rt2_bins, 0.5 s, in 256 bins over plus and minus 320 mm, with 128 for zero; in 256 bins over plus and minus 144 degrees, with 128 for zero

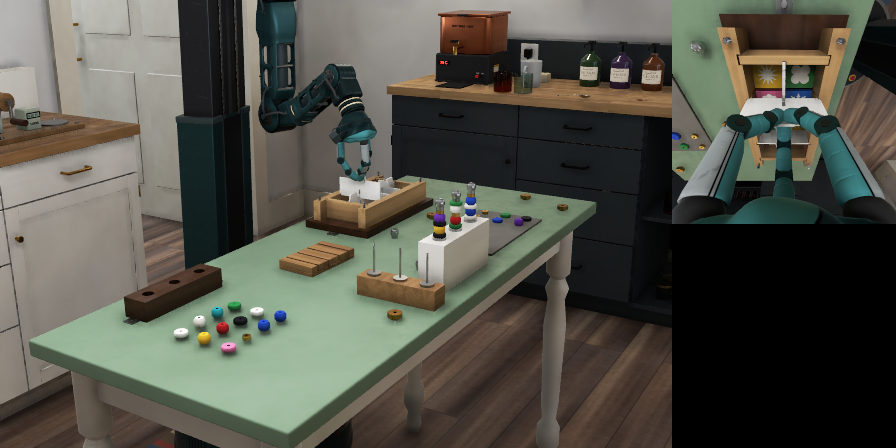R 347 -114 122, 2 9 -100, -71 70 4, 1, tips 0 -7 152, 6 4 152, -11 6 152. Base. Camera 980 -2064 644, -32 90 -30, 94 33 -2

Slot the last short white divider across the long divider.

0 128 128 125 128 128 128 255 128 128 128 128 128 128 128 128 128 128 128 128
